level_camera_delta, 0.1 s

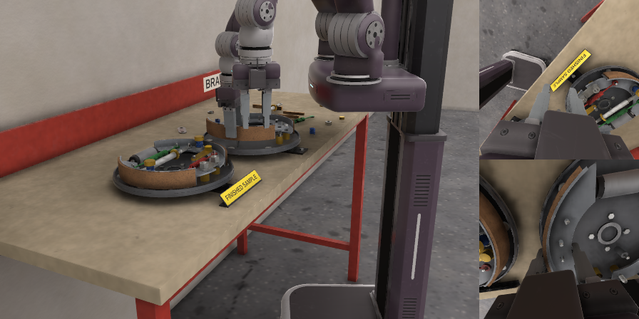R -19 344 1251, 2 100 3, 41 -4 91, 45. L 28 255 992, -1 100 0, -100 -1 -6, 32. Base. Camera 1269, -1 32 95, 100 2 0

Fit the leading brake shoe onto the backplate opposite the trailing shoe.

R500503499500500500491 L500500500500500500500 B500500500
